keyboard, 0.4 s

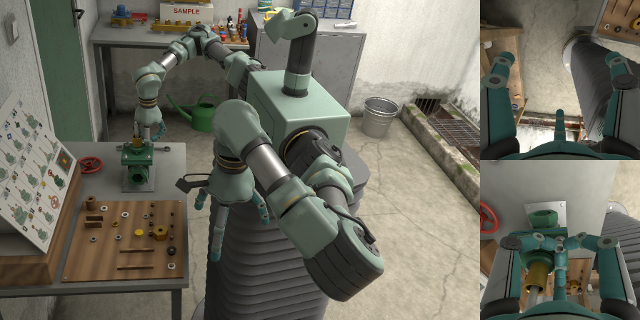R -251 845 1276, 0 100 -1, 89 0 -46, 12, tips 0 -14 131, 13 6 131, -12 7 131. L 25 601 627, 0 100 0, -73 0 68, 142, tips 0 82 147, 71 -41 147, -71 -41 147. Base. Camera 967, 5 57 82, 100 -9 0

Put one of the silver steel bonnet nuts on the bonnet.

R> d1 f9 w1 x12
